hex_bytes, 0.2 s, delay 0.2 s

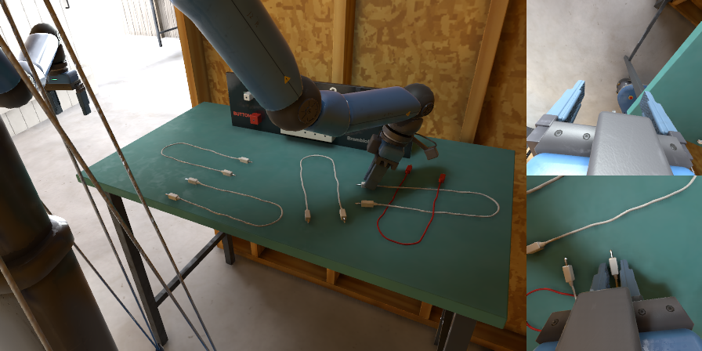R 232 526 789, -33 94 7, 23 0 97, 22. L -637 415 1124, 0 100 0, 98 0 -21, 94. Base. Camera 546, -4 53 85, 100 7 0

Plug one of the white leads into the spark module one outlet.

7FF803804800800800FFF800800800800800800000800800800
